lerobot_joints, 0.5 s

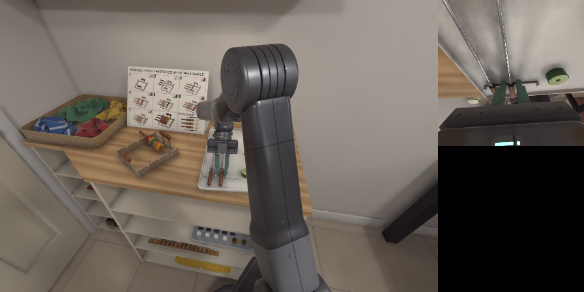R joints -60 40 77 12 90 -157, 287 366 145, -41 -29 -87, 57 -82 0, 22. Torso joints 380. Base. Head 40 39. Camera -103 57 673, 60 49 -63, 64 -77 0
{"j1.pos": -60.3, "j2.pos": 40.1, "j3.pos": 77.2, "j4.pos": 12.3, "j5.pos": 90.2, "j6.pos": -157.5, "grip.pos": 20, "t1.pos": 380.0, "forward.pos": 0.0, "left.pos": 0.0, "turn_left.pos": 0.0, "pan.pos": 39.6, "tilt.pos": 39.0}

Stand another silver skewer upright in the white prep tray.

{"j1.pos": -60.2, "j2.pos": 39.2, "j3.pos": 76.7, "j4.pos": 12.3, "j5.pos": 91.5, "j6.pos": -157.2, "grip.pos": 0, "t1.pos": 380.1, "forward.pos": 0.0, "left.pos": 0.0, "turn_left.pos": 0.0, "pan.pos": 39.5, "tilt.pos": 39.0}
